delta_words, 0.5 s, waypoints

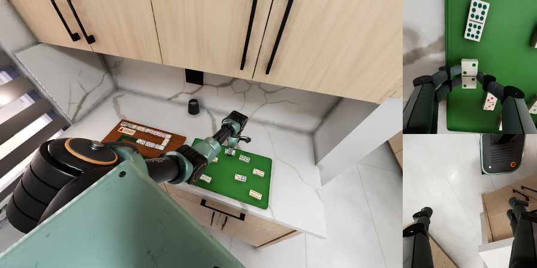R 321 664 -119, 8 100 -6, -73 10 68, 126, tips 0 -75 146, 12 74 147, -12 74 147. L 155 738 502, 0 100 0, -28 0 -96, 23, tips 0 19 146, 12 -21 146, -12 -20 147. Base. Head 40 50. Camera 783, 0 76 65, 100 0 0

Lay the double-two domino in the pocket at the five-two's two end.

R right 0 tipaway 0i500500500m500500500 L left 69 up 19 away 17 tipaway 0 close 15t500492497i500506498m500508498 E499500
